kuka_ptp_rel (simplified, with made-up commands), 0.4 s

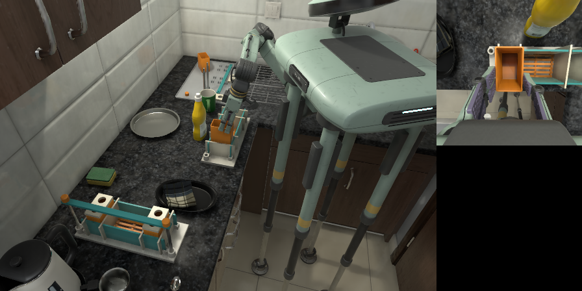R joints -14 111 -62 139 109 -92 96, 241 328 164, 11 23 -97, 89 -46 -1, 51. Torso joints 612. Base. Camera -719 579 907, 74 -17 -65, -22 -98 0

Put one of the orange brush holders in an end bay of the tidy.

PTP_REL {A1 -0.09, A2 -0.48, A3 -1.52, A4 1.03, A5 -1.42, A6 0.86, A7 0.65}
GRIP(47.2)
